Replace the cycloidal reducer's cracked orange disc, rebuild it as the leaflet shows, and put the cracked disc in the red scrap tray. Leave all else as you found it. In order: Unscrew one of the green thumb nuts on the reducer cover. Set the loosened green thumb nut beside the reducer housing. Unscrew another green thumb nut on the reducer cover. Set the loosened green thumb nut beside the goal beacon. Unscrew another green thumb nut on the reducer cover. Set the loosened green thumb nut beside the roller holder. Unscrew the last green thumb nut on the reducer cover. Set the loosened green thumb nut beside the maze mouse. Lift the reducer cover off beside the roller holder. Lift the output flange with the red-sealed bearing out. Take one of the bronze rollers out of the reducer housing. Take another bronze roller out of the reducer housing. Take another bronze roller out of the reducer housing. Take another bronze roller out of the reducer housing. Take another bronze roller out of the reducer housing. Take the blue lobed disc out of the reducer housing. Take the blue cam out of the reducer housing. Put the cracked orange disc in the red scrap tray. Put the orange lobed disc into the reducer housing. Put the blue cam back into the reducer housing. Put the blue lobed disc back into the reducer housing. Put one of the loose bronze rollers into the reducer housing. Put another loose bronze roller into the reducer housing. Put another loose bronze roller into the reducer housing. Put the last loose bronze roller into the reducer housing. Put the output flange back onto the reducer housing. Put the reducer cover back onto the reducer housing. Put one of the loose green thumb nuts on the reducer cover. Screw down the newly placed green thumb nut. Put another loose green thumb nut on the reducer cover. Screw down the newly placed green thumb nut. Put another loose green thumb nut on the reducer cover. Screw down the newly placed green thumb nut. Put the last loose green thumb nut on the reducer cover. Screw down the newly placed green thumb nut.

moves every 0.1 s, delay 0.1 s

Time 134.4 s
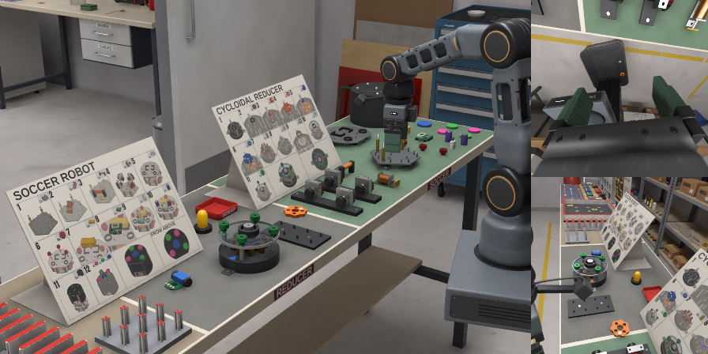C522 R580678739500600501531500595094e628599674

hold
B505500496
B516500486
B531499473
B544498461
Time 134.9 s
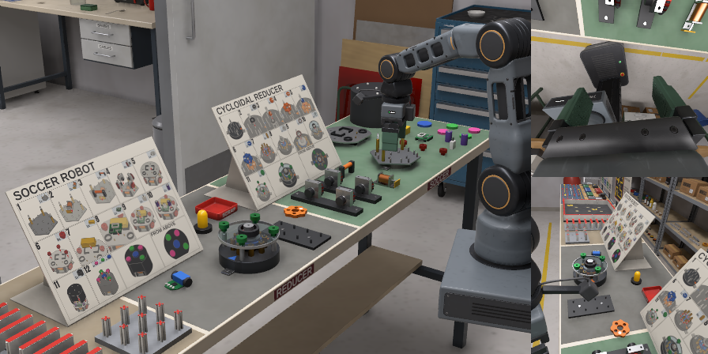C522 R578677742499600501534500594094e626599676

R499501501 B552498454
R500500501 B556497451
B555497452
B549498459
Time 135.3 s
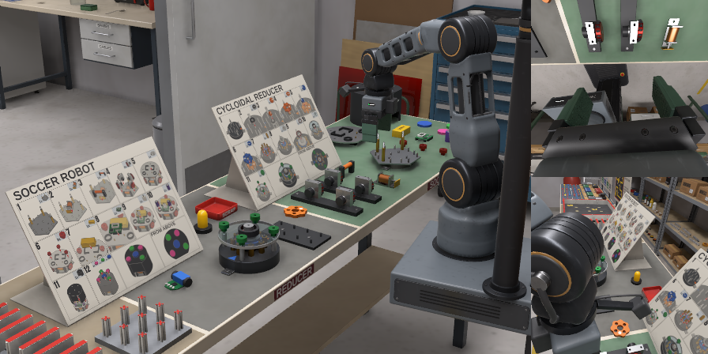C522 R569677760500600501547500588094e608599687

B537499471
B523499481
hold
hold
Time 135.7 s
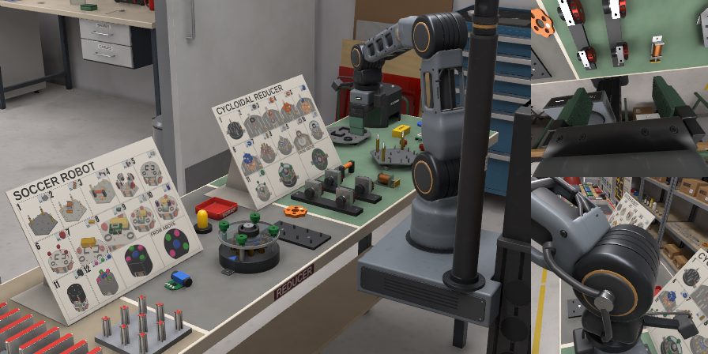C522 R565678772500600501554500584094e596599697

hold
R499500500
hold
hold
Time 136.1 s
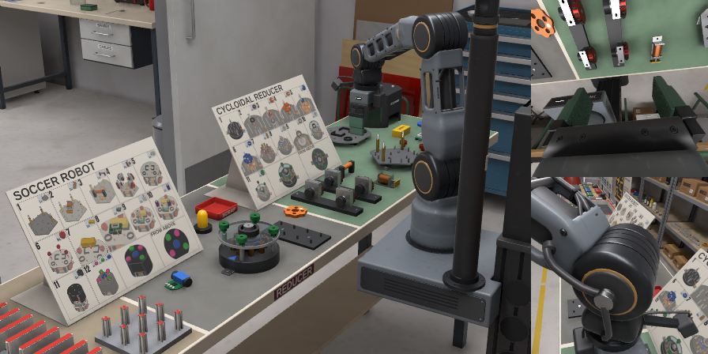C522 R565678771500600501554500584094e595599697

hold
R496491494
R490481485499499500500
R480478471
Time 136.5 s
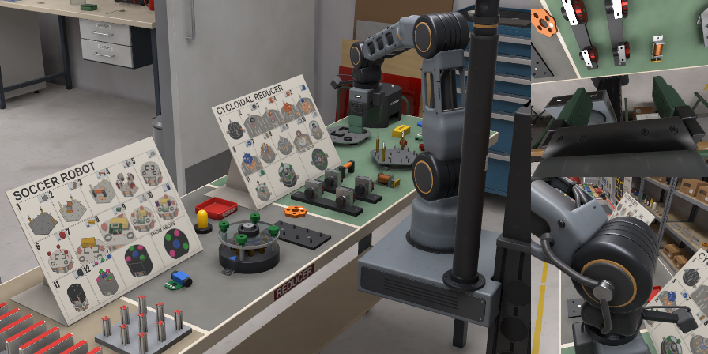C522 R563675769500600501554500584094e596599696

R471480459500498499500
R466484451
R463489448500498500500
R463493447499498500500
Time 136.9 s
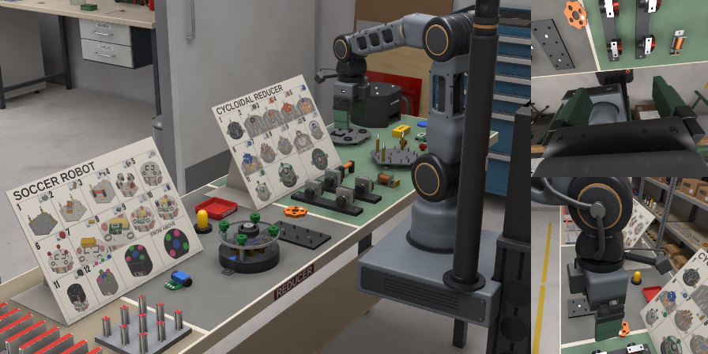C522 R550667751501600501552499586094e600598686

R462495447499497500500
R463497447
R462499446499498501500
R462500446499498501500
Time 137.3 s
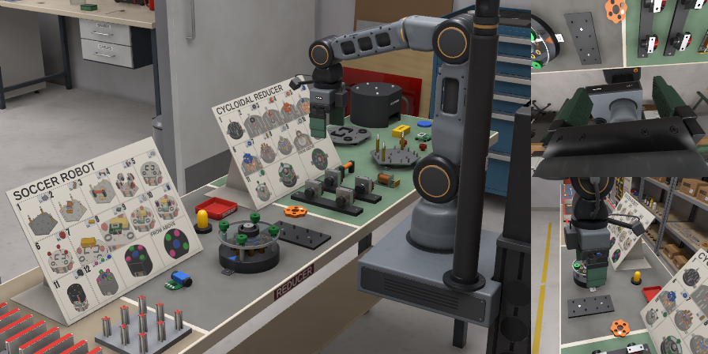C522 R534665728501600501549499587094e604598682

R461501446499497500500
R461501447
R462502447500498501500
R464505449500498501500
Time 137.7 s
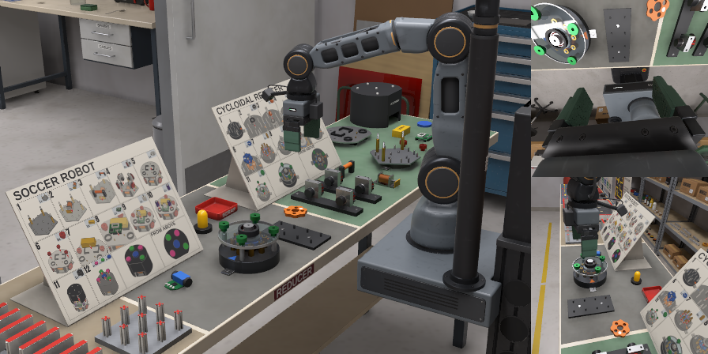C522 R517665704501600501546499589094e599598685

R466511452499498500500
R475517466
R485520480499499501500
R494513491
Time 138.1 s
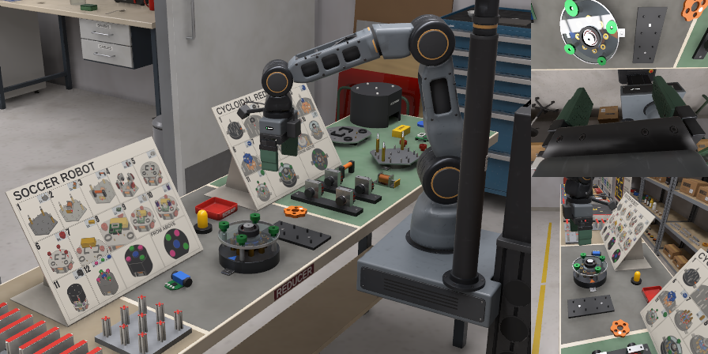C522 R505670687501600501544499590094e588599685

R498505497
hold
hold
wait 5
R499493498500516500460
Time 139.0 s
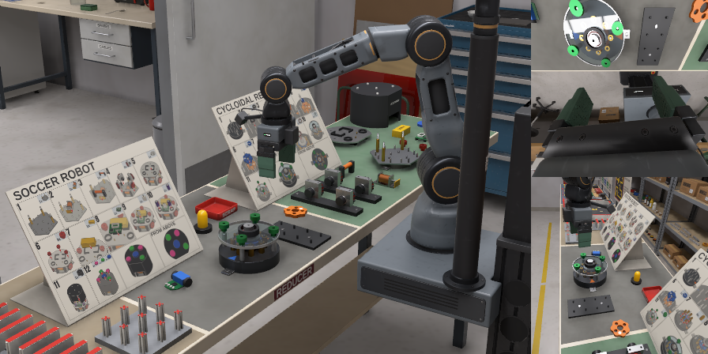C522 R504672685500600500543500590094e586599685

R498487496500533500460
R498491494501545500460
R498499493501553500500
R498505492500557500500
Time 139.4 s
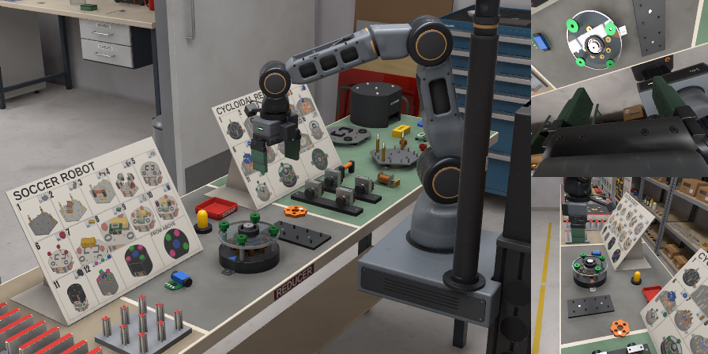C522 R504669684500600500576500565093e586599684

R498509492500557500460
R498514492500557500460
R497519492501557500467
R498525493501557500500
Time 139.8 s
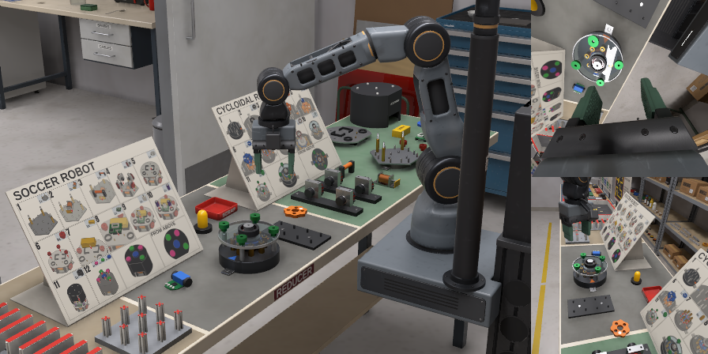C522 R503673680500600500599500484057e584599684

R498533493500556501500
R498544493500551501500
R499552494500543500500
R499546496500527500500
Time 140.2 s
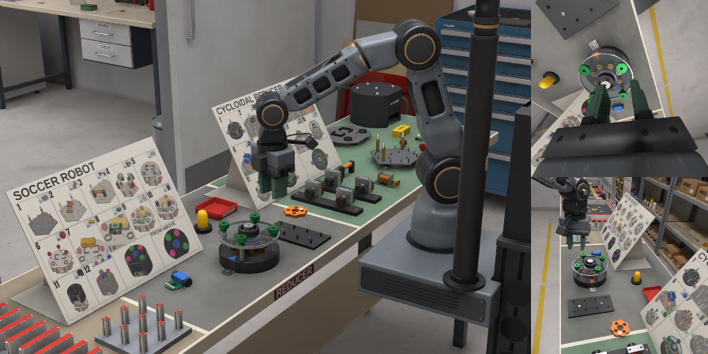C522 R502688677500600500555500416033e578601683

R500533499500512500500
R500517500
R500506500500501501500
hold
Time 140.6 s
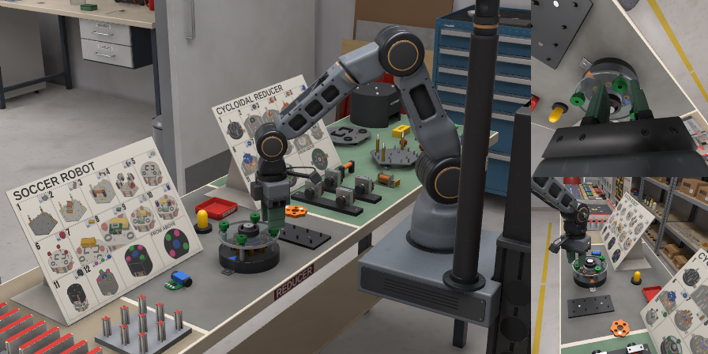C522 R501703676501600500532500405033e570604682

hold
hold
hold
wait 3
R500508500
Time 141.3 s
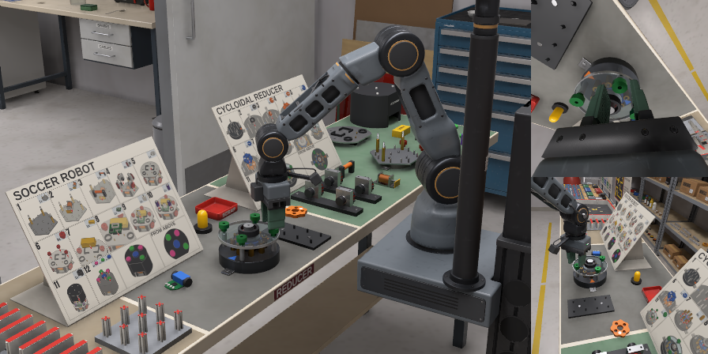C522 R501703676500600500532500405033e571604682

R501516499
R500513499
R500504500500499500485
hold
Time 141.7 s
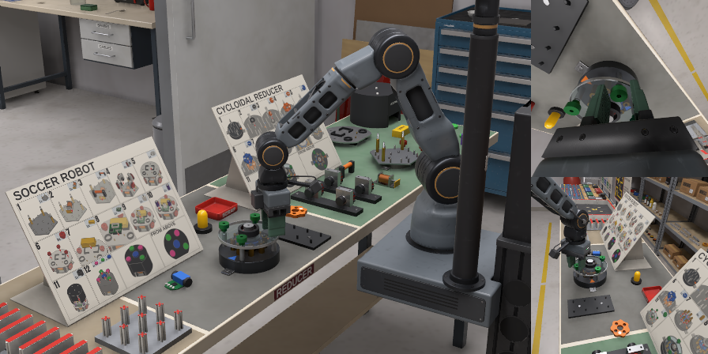C522 R502707676500600500532500405033e568605682

R500499500500500500500
hold
R500500500
hold
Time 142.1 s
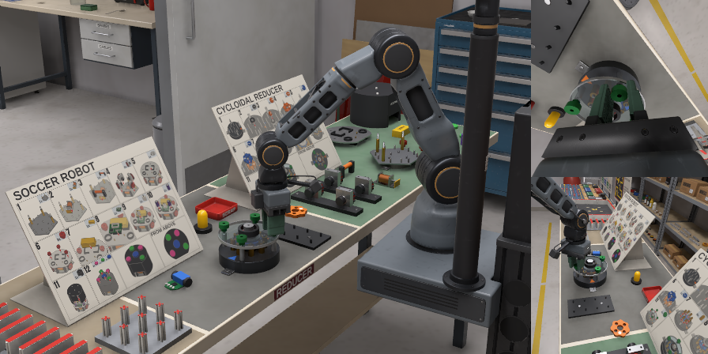C522 R501707676500600500532500405024e568605682

R500500500500496500500
R500500500500475500500
R500500500500453500500
R500500500499443500500
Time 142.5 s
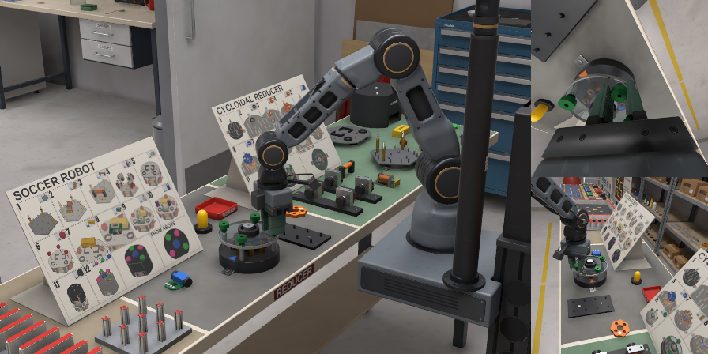C522 R502707676500600500555500417023e568605682

R500500500499441500500
R500500500499441500500
R500500500499441499500
R500500500500440499500
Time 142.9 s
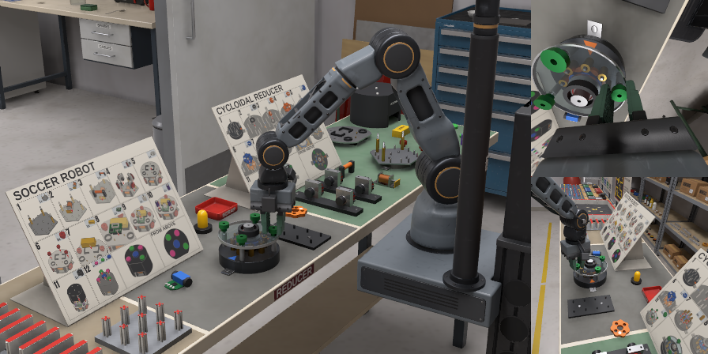C522 R502707676500600500600500490022e568605682

R500500500500441500500
R500500500499441500500
R500500500499441499500
R500500500499441499500
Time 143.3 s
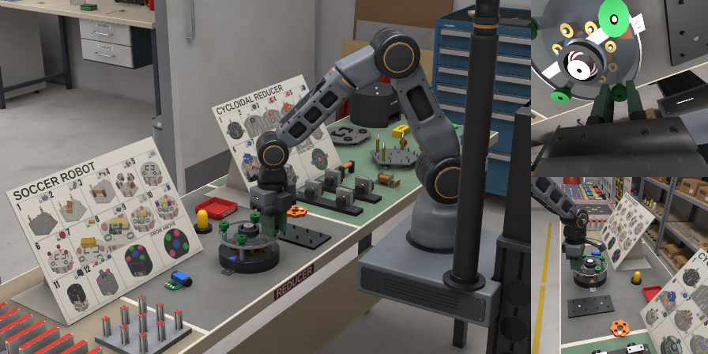C522 R502707676500600500570500571022e568605682

R500500500500441500500
R500500500500441500500
R500500500499441500500
R500500500499441500500
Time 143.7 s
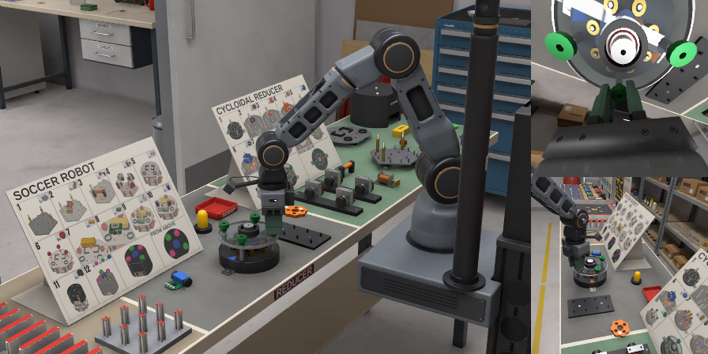C522 R502707676500600500488500599022e568605682

R500500500499441500500
R500500499499441500500
R500500499499441500500
R500500499499441499500
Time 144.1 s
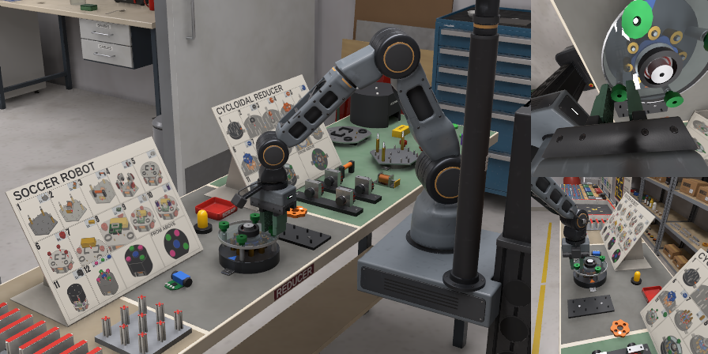C522 R502707676500600500415500553022e568605682

R500500499499441499500
R500500499499441500500
R500500499499441500500
R500500499499441500500
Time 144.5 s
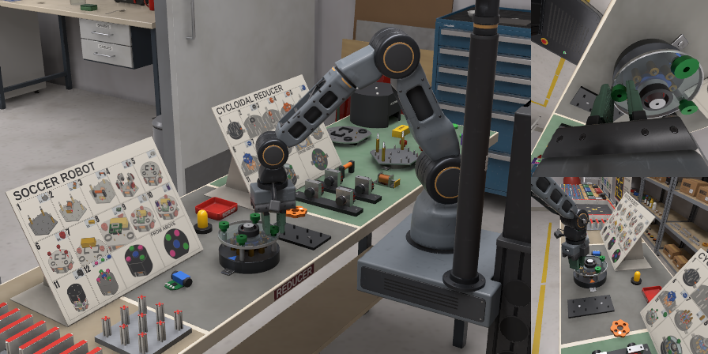C522 R502707676500600500405500468022e568605682

R500500499499440500500
R500500499499441500500
R500500499499445500510
R500500499500466500507
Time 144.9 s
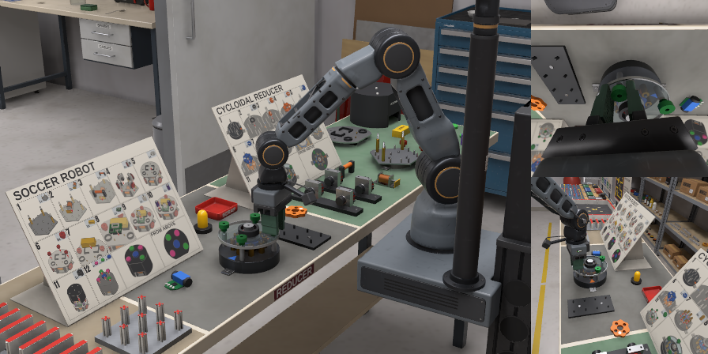C522 R502707676500600500466500406022e568605682

R500500500500488500500
hold
hold
hold
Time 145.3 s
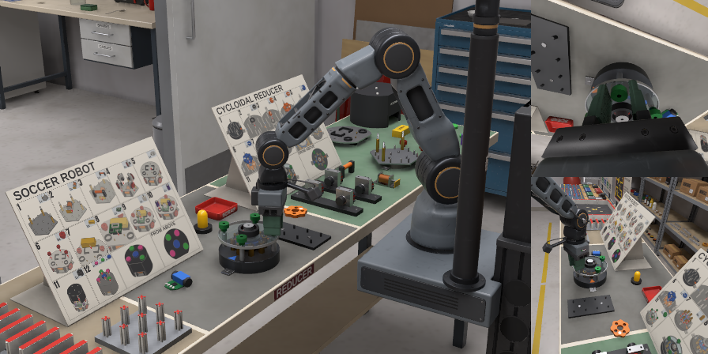C522 R502707676500600500486500401029e568605682

R500500500500505500500
R500500500500525500500
R500500500500547500500
R500500500500558500500
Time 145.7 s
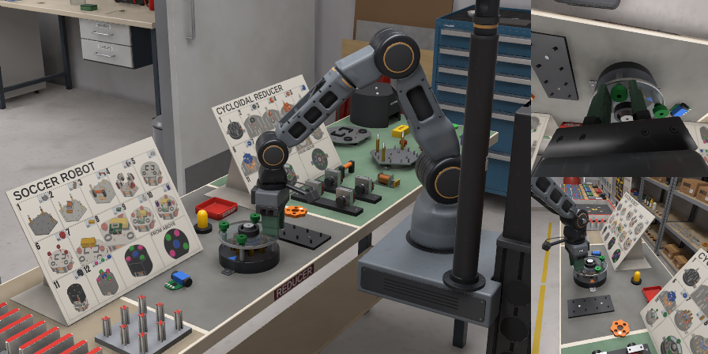C522 R502707676500600500461500408029e568605682

R500500500500559500500
R500500500500558500500
R500500501501559500500
R500500500501559500500
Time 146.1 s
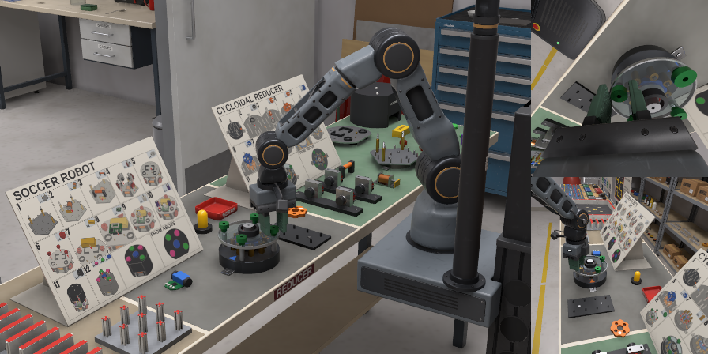C522 R501707676500600500404500472029e568605682

R500500499500559500500
R500500500500559500500
R500499500501560500500
R500499500501559500500
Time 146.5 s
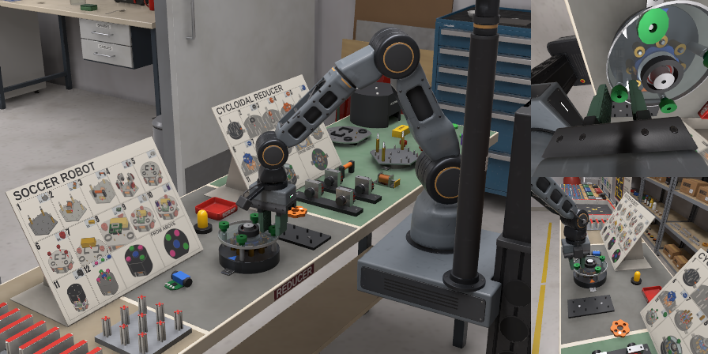C522 R501707676500600500419500558029e568605682

R500500500500559500500
R500500500500559500500
R500500500500559500500
R500500500501559500500
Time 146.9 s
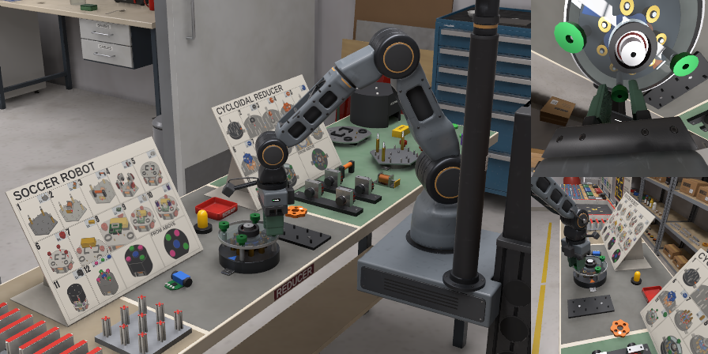C522 R501707676500600500494500600029e568605682

R501500500501559500500
R500500500500559500500
R500500500500559500500
R500500501500559500500
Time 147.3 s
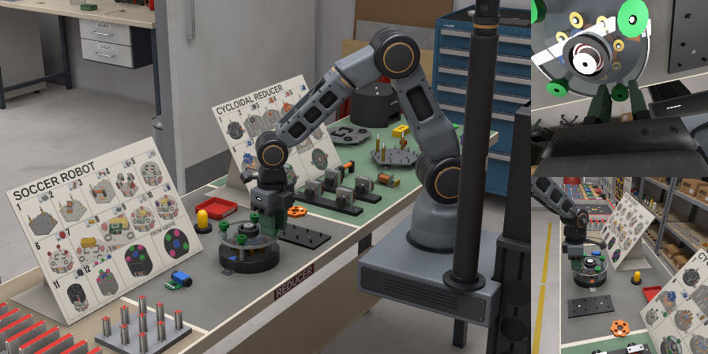C522 R501707676500600500574500567029e568605682

R500500500501559500500
R500500500501558500500
R500500500501559500500
R500500500501560500500
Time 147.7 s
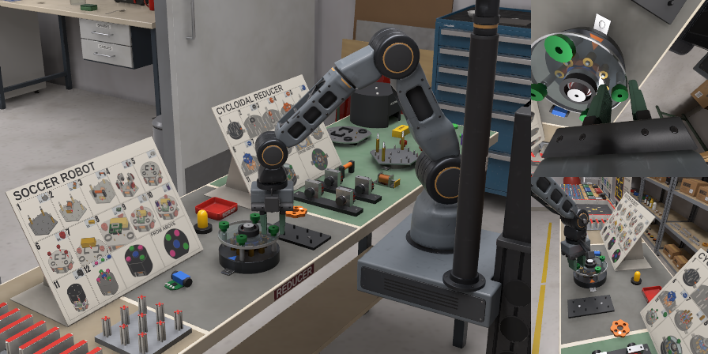C522 R501707676500600500599500485029e568605682

R500500500500555501489
R500500500500534501500
R501499500500512500500
hold
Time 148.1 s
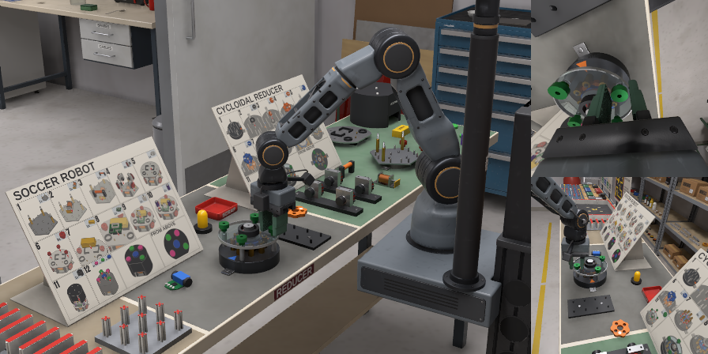C522 R502707676500600500570500429029e568605682

R500500500500500500500
hold
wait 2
R500500500500475500500
R500500500500450500500
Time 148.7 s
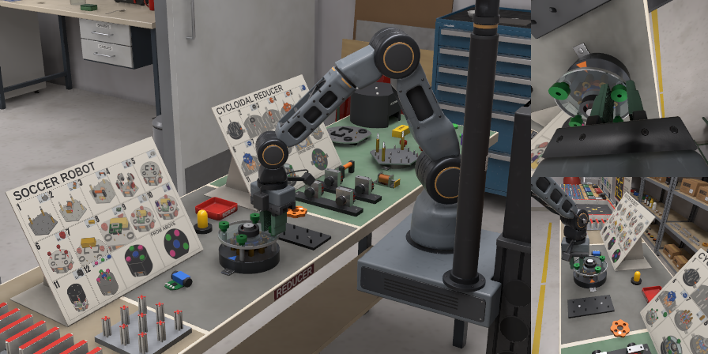C522 R502707676500600500570500428023e568605682

R500500500500442500500
R500500500499442500500
R500500500499441500500
R500500500500441500500
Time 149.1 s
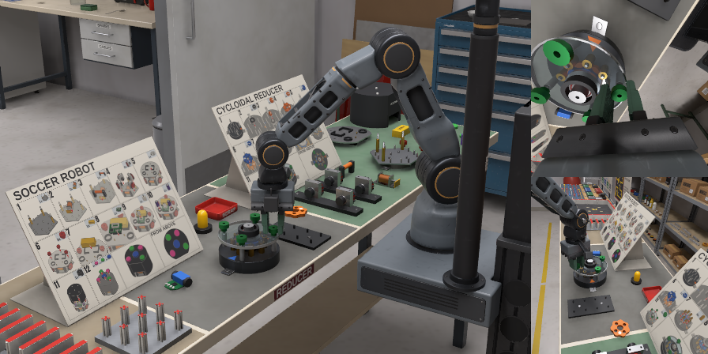C522 R502707676500600500600500501023e568605682

R500500500500440500500
R500500500499441499500
R500500500499442499500
R500500500500441500500
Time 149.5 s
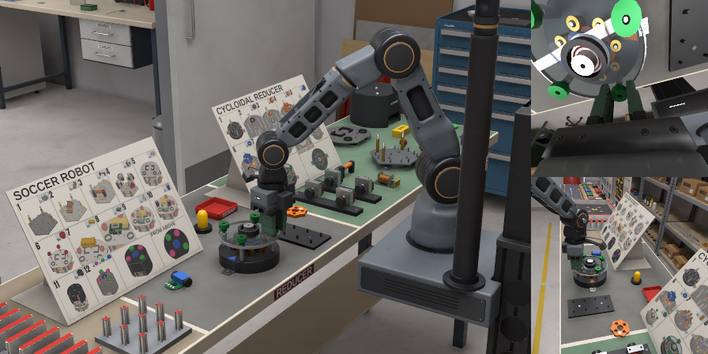C522 R502707676500600500562500579023e568605682

R500500500500441500500
R500500500499440500500
R500500500499440500500
R500500500499441500500
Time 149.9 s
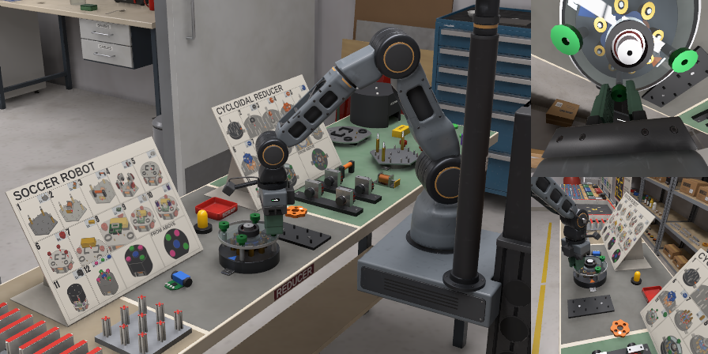C522 R502707676500600500477500597023e568605682

R500500500499441500500
R500500500499441500500
R500500499500441500500
R500500499500441500500
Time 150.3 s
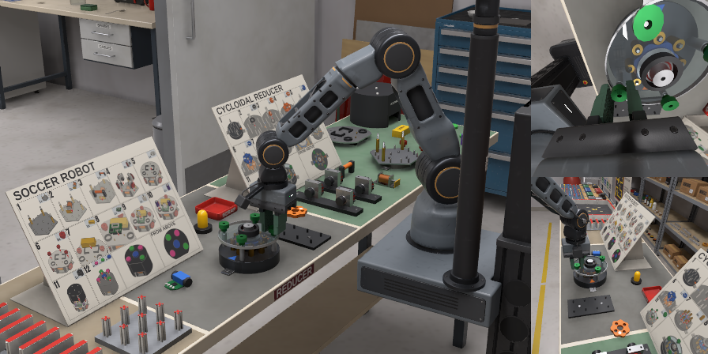C522 R502707676500600500410500543023e568604682

R500500499500441499500
R500500500499441499500
R500500500499441499500
R500500500499442500500
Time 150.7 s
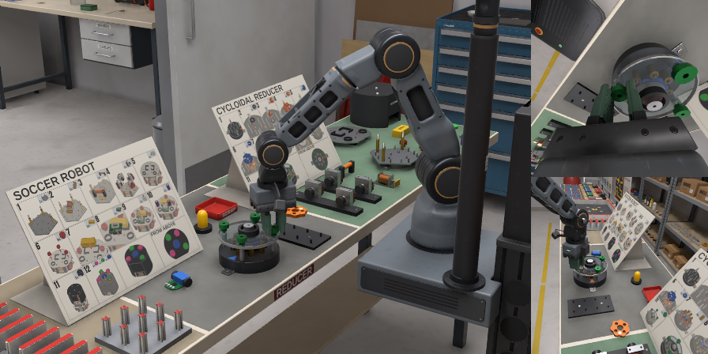C522 R502707676500600500410500456023e568605682

R500500499499441500500
R500500499499445500510
R500500500499465500507
R500500500500487500500
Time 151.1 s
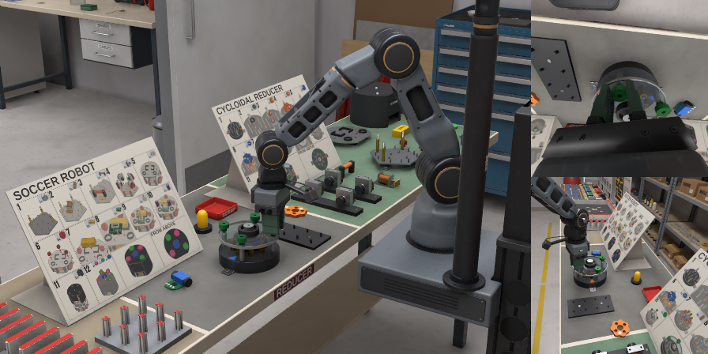C522 R502707676500600500474500403023e568605682

hold
R500500500500504500500
R500500500500525500500
R500500500500547500500
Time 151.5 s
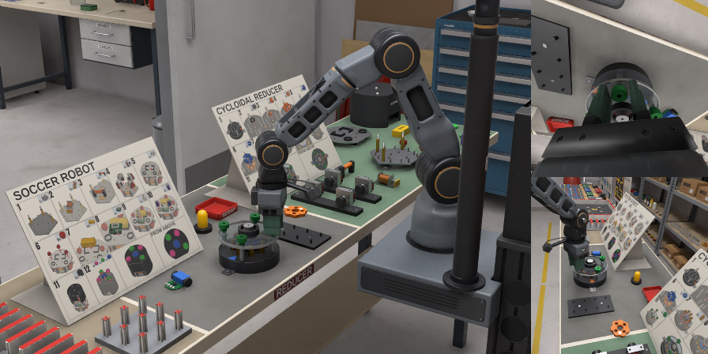C522 R502707676500600501483501401030e568605682

R500500500500557501500
R500500500500559501500
R500500500500559500500
R500500500501559500500
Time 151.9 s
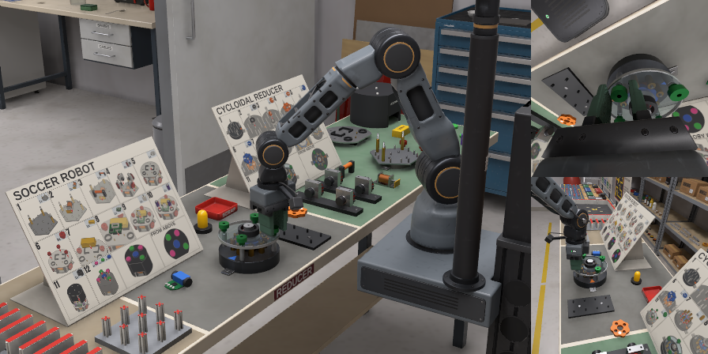C522 R502707676500600500418500443030e568605682

R500500500501559500500
R500499500500558500500
R500500500500559500500
R500500500500559500500
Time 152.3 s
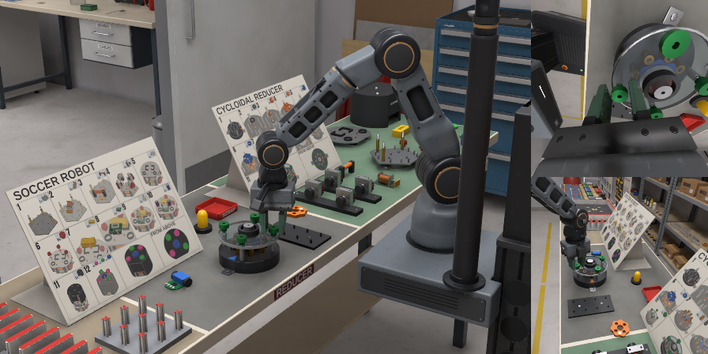C522 R502707676500600500404500528030e568605682

R500500500501560500500
R500500500501559500500
R500500500500559500500
R500500500500558500500
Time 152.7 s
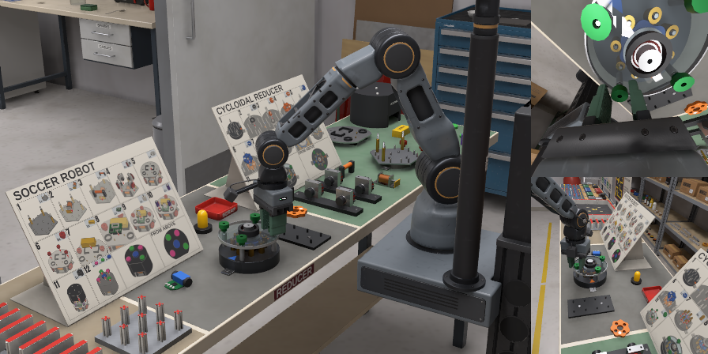C522 R502707676500600500462500593030e568605682

R500500500500559500500
R500500500500559500500
R500500500501559500500
R500500500501558500500
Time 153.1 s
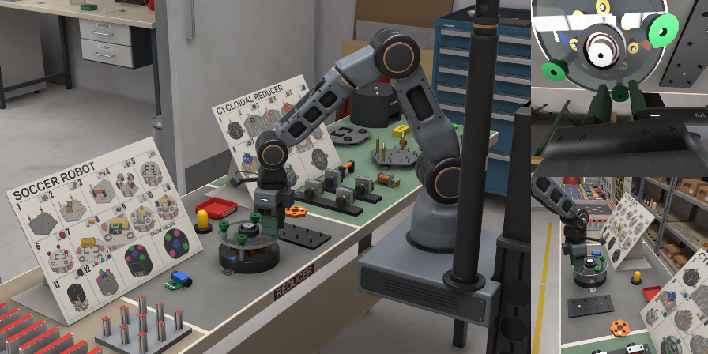C522 R501707676500600500548500587030e568605682

R500500500500559500500
R500500501500559500500
R501500500501559500500
R500500500501559500500
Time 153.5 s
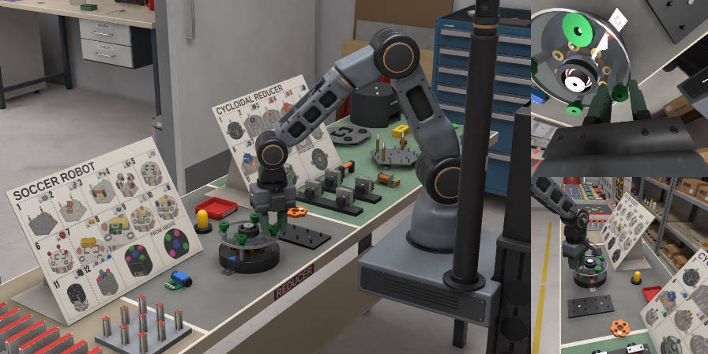C522 R501707676500600500598500518030e568605682

R500499500500559501500
R500499500500554501489
R500500500500534500500
hold
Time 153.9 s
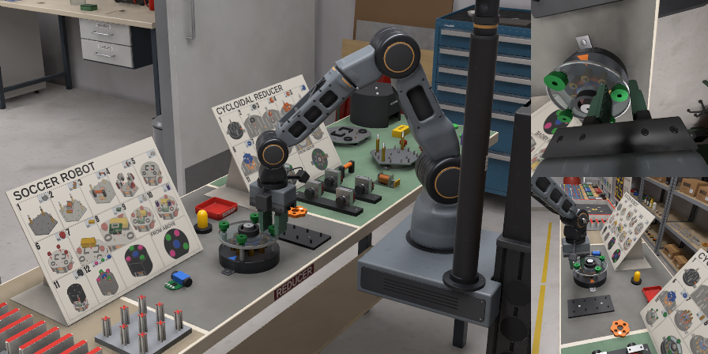C522 R502707676500600500577500436030e568604682

hold
R501500500500500500500
hold
R500500500500496500500
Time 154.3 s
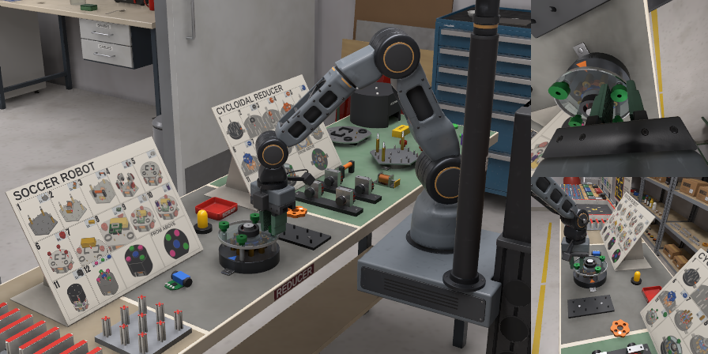C522 R501707676500600500570500428024e568605682

R500500500500475500500
R500499500500453500500
R500500500500443500500
R500500500500442500500
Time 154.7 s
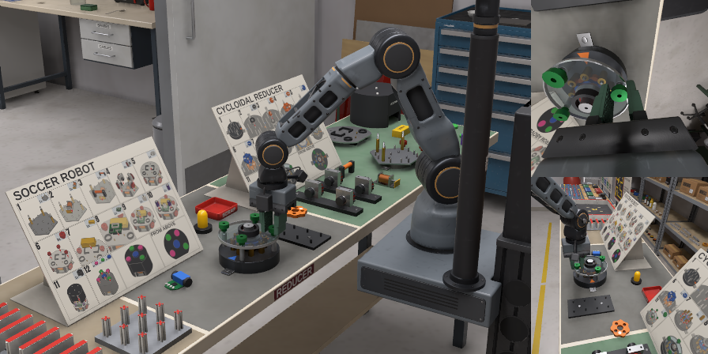C522 R502707676500600500591500459023e568605682

R500500500499442500500
R500500500499440500500
R500500500500441500500
R500499500500442500500
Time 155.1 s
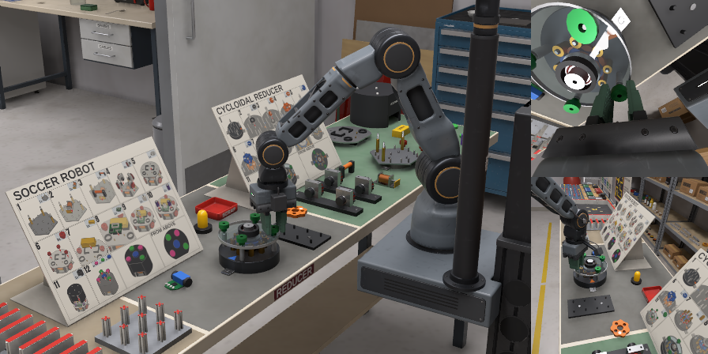C522 R502707676500600500589500545023e568605682

R500500500499441500500
R499500500499441500500
R499500500500441500500
R499500500500442500500
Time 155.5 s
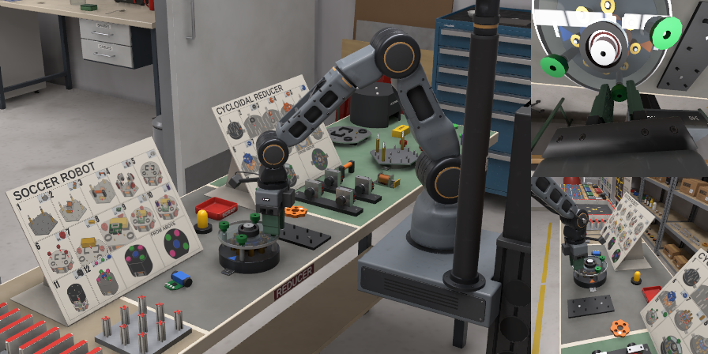C522 R502707676500600500521500598023e568605682

R499500500499441500500
R499500500499441500500
R499500499500441500500
R500500499500441500500
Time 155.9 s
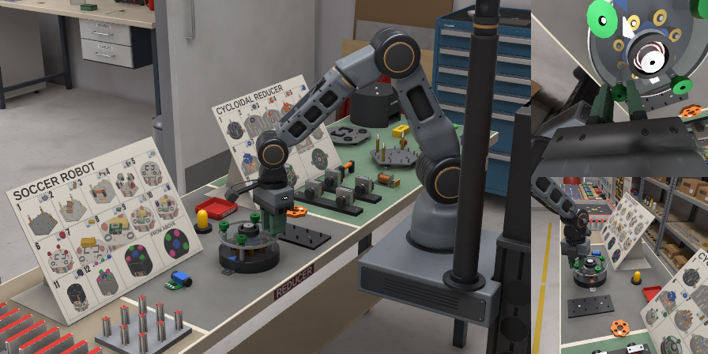C522 R502707676500600500437500578023e568605682

R500500499499441500500
R500500499499441500500
R500500499499441500500
R500500499500442500500
